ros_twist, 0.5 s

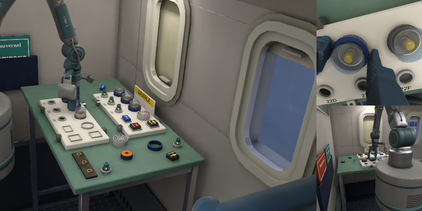R 427 48 39, -1 0 -100, -50 -87 0, 60. Base. Camera -18 -1403 755, 47 78 -41, 88 -47 9

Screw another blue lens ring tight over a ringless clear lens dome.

twist: {linear: {x: 0.001, y: 0.002, z: 0.001}, angular: {x: 0.01, y: 0.01, z: -0.02}}
gripper: {position: 0.052}
cmd_vel: {linear: {x: 0.000, y: 0.000}, angular: {z: 0.000}}
